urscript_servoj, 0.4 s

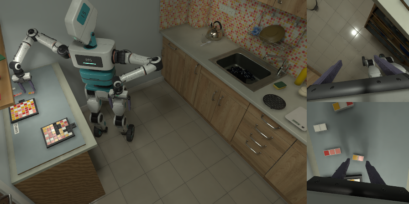R joints 53 116 -77 110 98 -65 147, 229 -576 59, 0 1 -100, -45 89 0, 63. L joints 119 66 -123 130 95 -78 61, 340 270 106, 0 0 -100, 0 -100 0, 128. Torso joints 392. Base. Camera 1350 669 1256, -69 -10 -72, -15 99 1
servoj([0.9261, 2.0212, -1.3458, 1.9155, 1.7183, -1.1398, 2.5693]) # right
rq_move(129) # right
servoj([2.0791, 1.1454, -2.1508, 2.2776, 1.6558, -1.3561, 1.0627]) # left
rq_move(0) # left
set_torso([0.392])
set_base([0.000, 0.000, 0.0000])

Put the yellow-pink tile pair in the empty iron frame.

servoj([0.9205, 2.0215, -1.3742, 1.9070, 1.7143, -1.1068, 2.5713]) # right
set_base([0.000, 0.000, 0.0001])
